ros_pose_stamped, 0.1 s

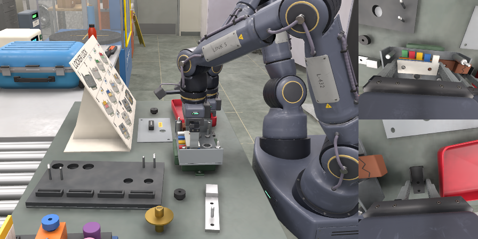R 319 -179 12, 0 0 -100, -4 -100 0, 41. L 388 4 65, 1 0 -100, -2 -100 0, 104. Base. Camera 515 888 505, -10 -92 -39, -100 10 2
right_pose: {position: {x: 0.3188, y: -0.1791, z: 0.0122}, orientation: {x: -1.000, y: 0.018, z: 0.001, w: 0.001}}
right_gripper: {position: 0.0406}
left_pose: {position: {x: 0.3881, y: 0.0042, z: 0.0648}, orientation: {x: 1.000, y: -0.012, z: 0.003, w: 0.001}}
left_gripper: {position: 0.1044}
base: {forward: 0.0000, left: 0.0000, turn_left: 0.000}

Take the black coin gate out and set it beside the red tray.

right_pose: {position: {x: 0.3188, y: -0.1791, z: 0.0122}, orientation: {x: -1.000, y: 0.018, z: 0.001, w: 0.002}}
right_gripper: {position: 0.0463}
left_pose: {position: {x: 0.3882, y: 0.0044, z: 0.0645}, orientation: {x: 1.000, y: -0.013, z: 0.003, w: 0.000}}
left_gripper: {position: 0.0644}
base: {forward: -0.0001, left: -0.0001, turn_left: 0.000}
